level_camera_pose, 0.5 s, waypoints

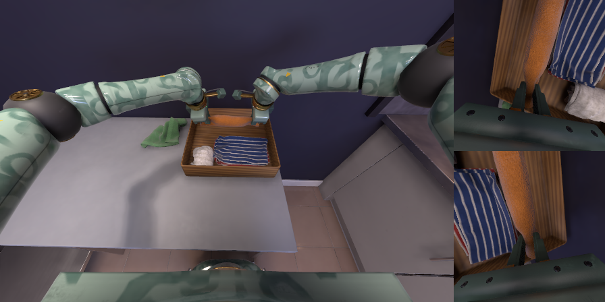R 110 408 482, -4 92 39, 0 -39 92, 18. L -79 408 484, 15 91 39, -1 39 -92, 15. Base. Head 0 52. Camera 1338, 0 79 61, 100 0 0
R527602371496592539500461592018 L480602371515591539499539408015 B500500500 E500500

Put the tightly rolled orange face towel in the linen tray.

R528618380495587549500451587016 L480618381515586548499549413013 E501500
